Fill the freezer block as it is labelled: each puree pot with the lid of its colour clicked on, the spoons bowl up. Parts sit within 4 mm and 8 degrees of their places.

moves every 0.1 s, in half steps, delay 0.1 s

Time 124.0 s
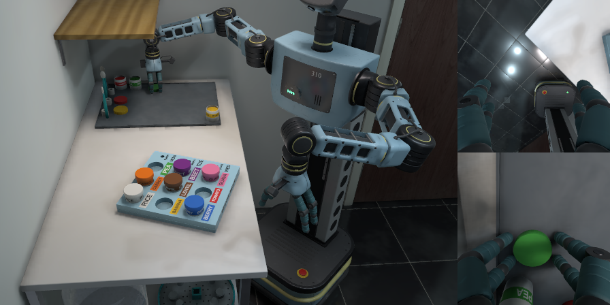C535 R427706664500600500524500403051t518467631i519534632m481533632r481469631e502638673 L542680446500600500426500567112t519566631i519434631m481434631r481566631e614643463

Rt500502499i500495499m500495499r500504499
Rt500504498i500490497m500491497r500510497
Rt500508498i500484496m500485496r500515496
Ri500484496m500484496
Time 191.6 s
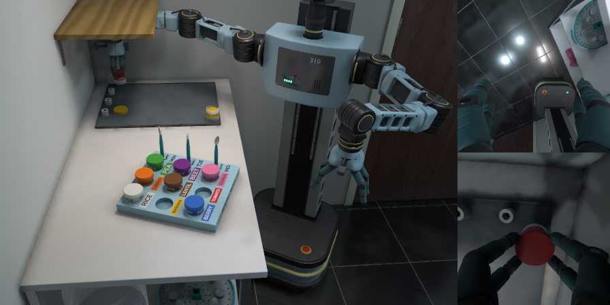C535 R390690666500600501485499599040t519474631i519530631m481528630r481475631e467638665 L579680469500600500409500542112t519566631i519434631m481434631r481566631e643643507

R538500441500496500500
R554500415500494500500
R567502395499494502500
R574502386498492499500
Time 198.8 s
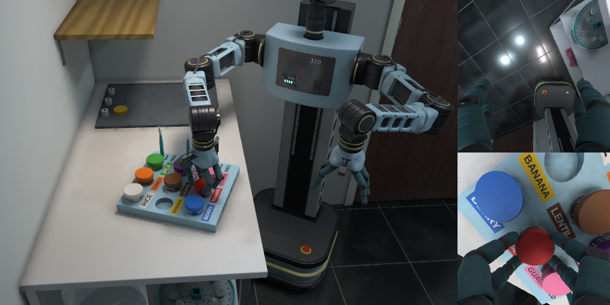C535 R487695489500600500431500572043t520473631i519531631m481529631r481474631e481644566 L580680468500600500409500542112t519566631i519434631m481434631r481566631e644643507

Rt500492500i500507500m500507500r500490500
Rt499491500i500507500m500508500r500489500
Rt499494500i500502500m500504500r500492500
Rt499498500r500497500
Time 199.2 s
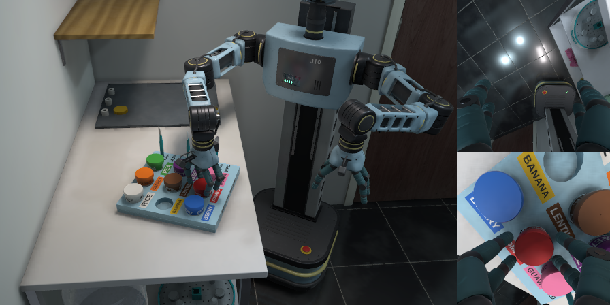C535 R487695490500600500431500572057t519464631i519537631m481536631r481465631e481645567 L580680468500600500409500542112t519566631i519434631m481434631r481566631e644643507

hold
hold
R500484503
R496470505
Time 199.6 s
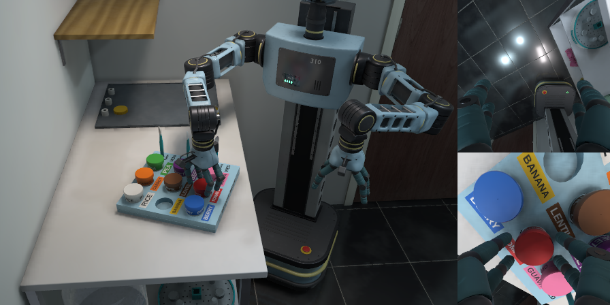C535 R487695490500600500431500572057t519463631i519537631m481536631r481463631e481645567 L580680468500600500409500542112t519566631i519434631m481434631r481566631e644643507

R484458510
R466458521
R436464533
R409476545501502498500
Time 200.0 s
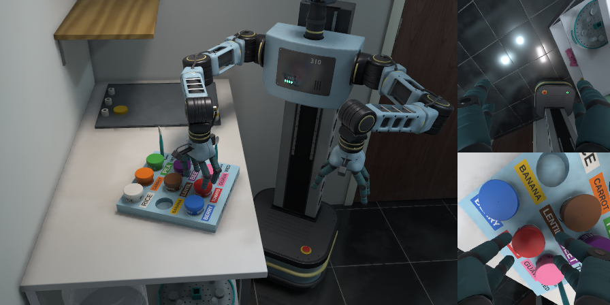C535 R483689491500600499431500572057t519463631i519537631m481536631r481463631e480642568 L580680468500600500409500542112t519566631i519434631m481434631r481566631e644643507

R390486553
R380492559
R378494559500502500500
R379496560
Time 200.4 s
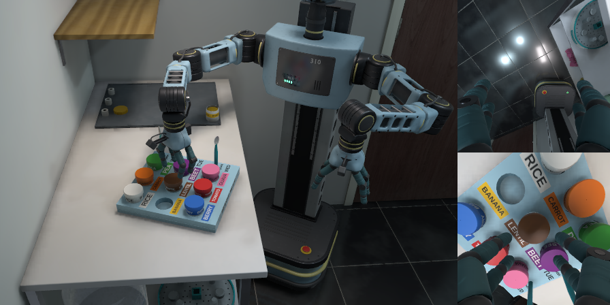C535 R465687500501600500431501573057t519463631i519537631m481536631r481463631e471641575 L579680468500600500409500542112t519566631i519434631m481434631r481566631e644643507

R381500562
R381504564
R384508567
R388514572500502503500
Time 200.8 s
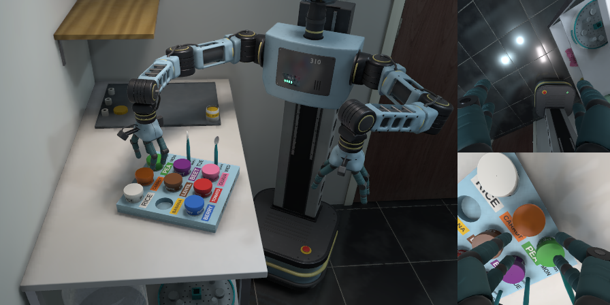C535 R444687510501600500432501573057t519463631i519537631m481536631r481463631e465641583 L579680468500600500409500542112t519566631i519434631m481434631r481566631e644643507

R397524579
R407530590
R423534602
R435530612500500500500
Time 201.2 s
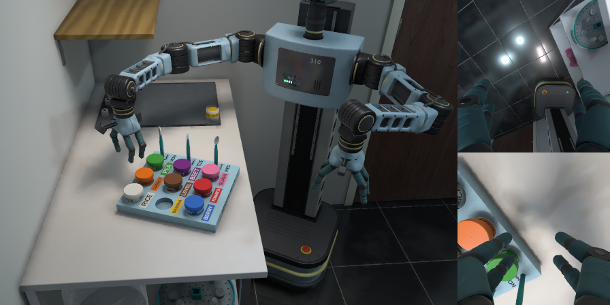C535 R426691523500600500432500574057t519463631i519537631m481536631r481463631e459642591 L579680468500600500409500542112t519566631i519434631m481434631r481566631e644643507

R448522622
R457514626
R462506630
R466502631
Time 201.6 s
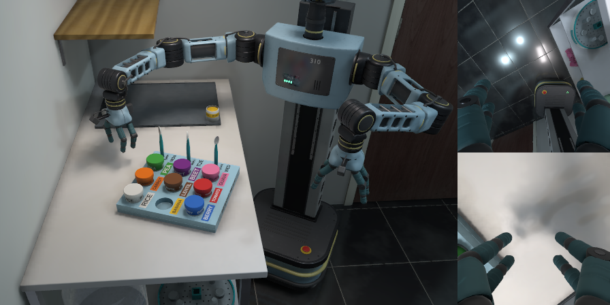C535 R416695544500600499432501573057t519463631i519537631m481536631r481463631e453645609 L579680469500600500409500542112t519566631i519434631m481434631r481566631e644643507

R468500632
R470498632501498498500
R470496632
R472494633
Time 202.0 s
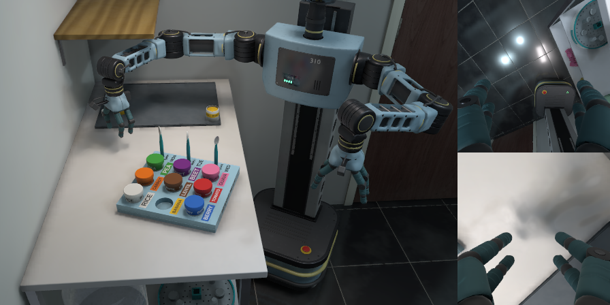C535 R410695566500600499432501573057t519463631i519537631m481536631r481463631e452644629 L579680469500600500409500542112t519566631i519434631m481434631r481566631e644643507

R473494631
R472492630
R470492632502498501500
R472492630
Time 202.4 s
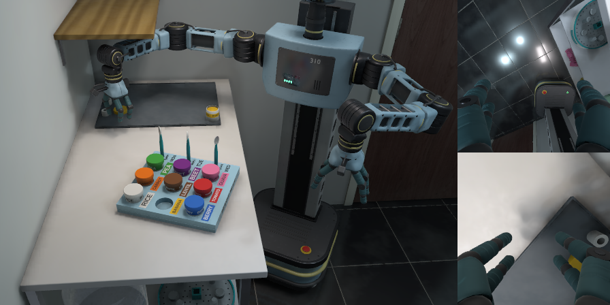C535 R405695589501600499431501573057t519463631i519537631m481536631r481463631e455643645 L579680469500600500409500542112t519566631i519434631m481434631r481566631e643643507

R474492627
R476490618
R480492594
R487494566
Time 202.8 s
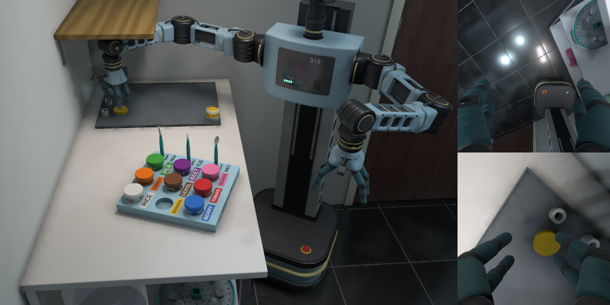C535 R400693610500600499431500572057t519463631i519537631m481536631r481463631e460640656 L579680469500600500409500542112t519566631i519434631m481434631r481566631e643643507

R494496536
hold
hold
hold
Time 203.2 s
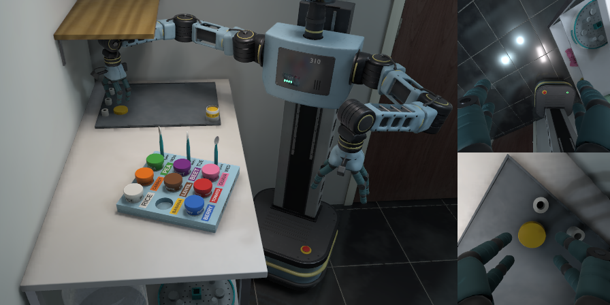C535 R398693616500600500431500572057t519463631i519537631m481536631r481463631e462640659 L579680469500600500409500542112t519566631i519434631m481434631r481566631e643643507

R502498501500500500500
hold
R503502500
R506512499e499508502
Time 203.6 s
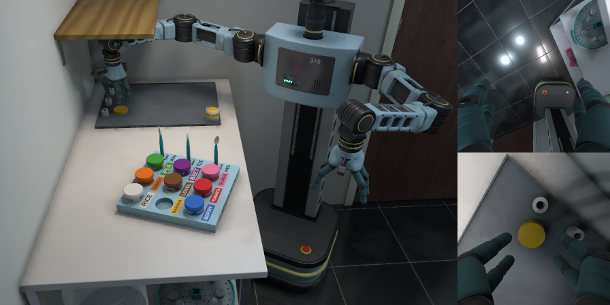C535 R398693616500600500431500572057t519463631i519537631m481536631r481463631e462640659 L579680469500600500409500542112t519566631i519434631m481434631r481566631e643643507

R508526499
R508544499
R508554499
R506554499
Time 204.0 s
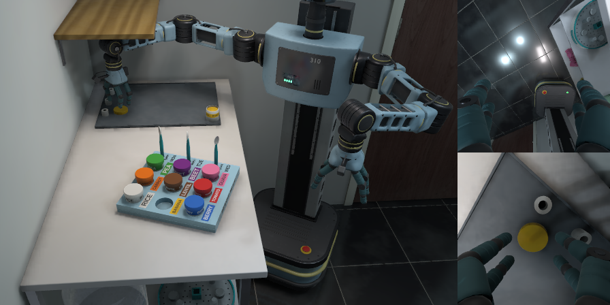C535 R399699616500600500431500572057t519463631i519537631m481536631r481463631e462641659 L579680469500600500409500542112t519566631i519434631m481434631r481566631e643643507

R504546501
R502532501
R502520501
hold
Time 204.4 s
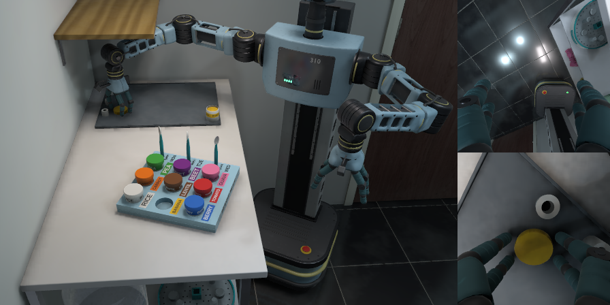C535 R399706616500600500431500572057t519463631i519537631m481536631r481463631e462641659 L579680469500600500409500542112t519566631i519434631m481434631r481566631e643643507

hold
hold
hold
Rt500512500i500488500m500488500r500512500
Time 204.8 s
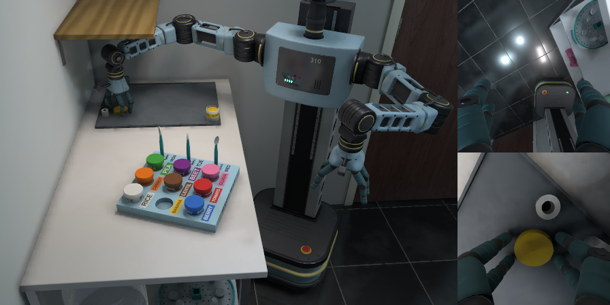C535 R399706616500600500431500572057t519463631i519537631m481537631r481464631e462641659 L580680469500600500409500542112t519566631i519434631m481434631r481566631e643643507

hold
Rt500512500i500488500m500488500r500512500
Rt500501500i500494500m500499500r500505500
Rt500499500i500500499m500501500r500505500
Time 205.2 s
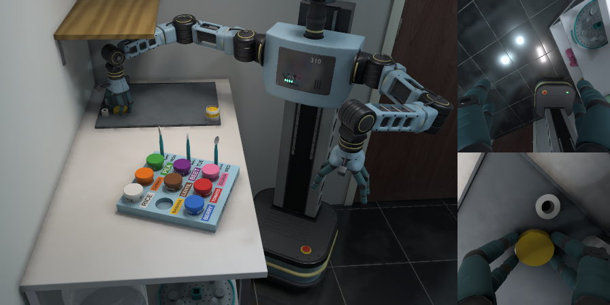C535 R400706616500600500431500572042t519473631i519531631m481530631r481471631e462641659 L580680469500600500409500542112t519566631i519434631m481434631r481566631e643643507

Rr500505500
hold
Rr500505500
Rt500501500m500498500r500502500
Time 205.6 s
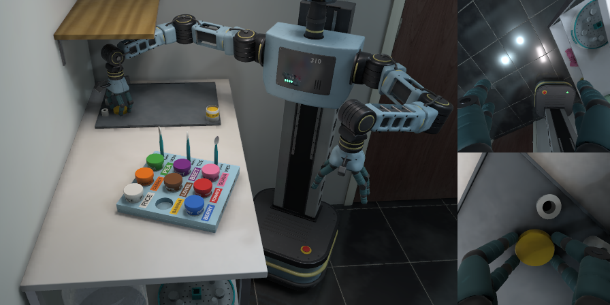C535 R400706615500600500431501572044t519472631i519532631m481532631r481472631e462641659 L580680468500600500409500542112t519566631i519434631m481434631r481566631e643643507

Rt500505499i500493499m500492499r500508498
Rt500509498i500487498m500486498r500513497
Rt500510497i500485497m500483496r500517495
Rt500509498r500515496
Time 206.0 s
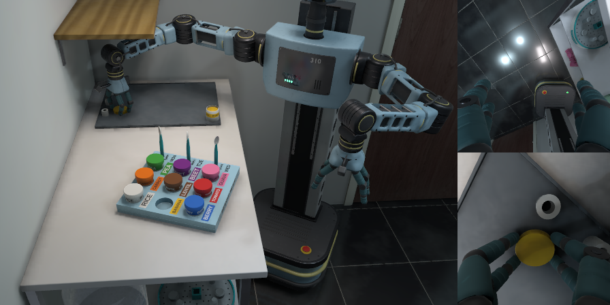C535 R400706616500600500431500572040t519474631i519530630m481530631r481474631e462641659 L580680469500600500409500542112t519566631i519434631m481434631r481566631e643643507

Ri500486497m500485497
hold
hold
R503494500
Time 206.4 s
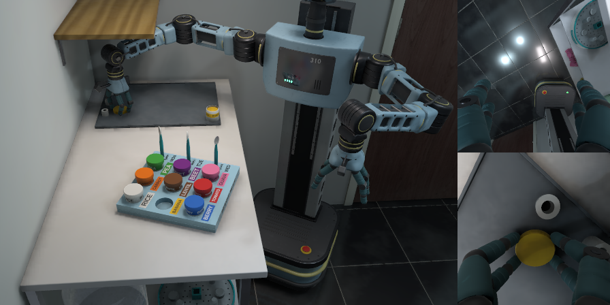C535 R399706616500600500431500572039t519475630i519530630m481530631r481474630e462641659 L579680469500600500409500542112t519566631i519434631m481434631r481566631e643643507

R503482500
R502472501
R503468502
R503476502
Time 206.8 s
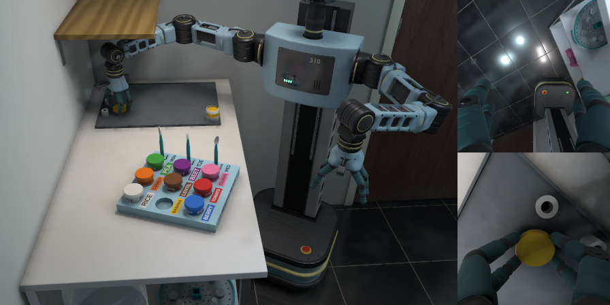C535 R399704616500600500431500572039t519474630i519530630m481530631r481474630e462641659 L579680469500600500409500542112t519566631i519434631m481434631r481566631e643643507

R504486501
hold
hold
hold
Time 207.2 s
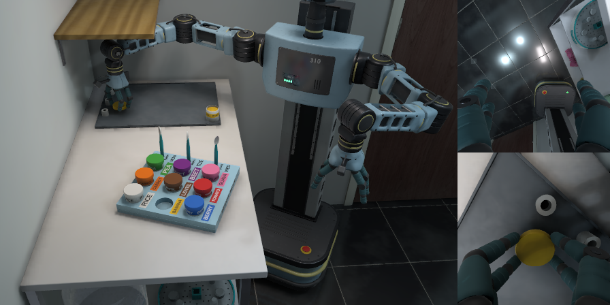C535 R400702616500600500431500572039t519474630i519530630m481530631r481474630e462640660 L579680469500600500409500542112t519566631i519434631m481434631r481566631e643643507

hold
hold
R503498500
R504498498
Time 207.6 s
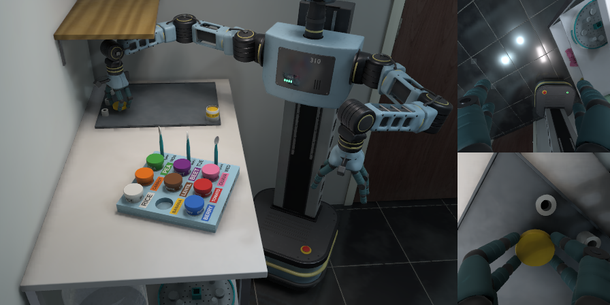C535 R400702616500600500431500572039t519474630i519530630m481530631r481474630e462640660 L579680469500600500409500542112t519566631i519434631m481434631r481566631e643643507

hold
hold
hold
hold
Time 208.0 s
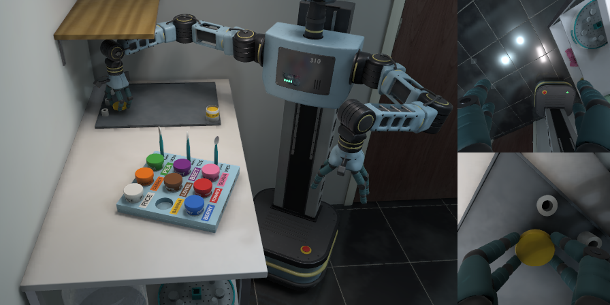C535 R400702615500600500431500572039t519474630i519530630m481530631r481474630e462640660 L579680469500600500409500542112t519566631i519434631m481434631r481566631e643643507

B504505494
B511513484
B519522471
B526530461
